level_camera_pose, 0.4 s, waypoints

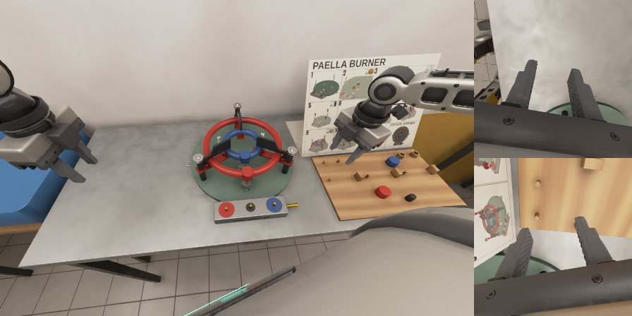R 307 398 336, 0 100 0, 42 0 -91, 52. L -327 310 219, 0 100 0, 4 0 100, 38. Base. Head -22 52. Camera 1342, 0 78 62, 100 0 0
R577599334500600500542500409052 L418578305500600500504500600038 B500500500 E500500

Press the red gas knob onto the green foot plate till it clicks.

R605608312500600500542500409052
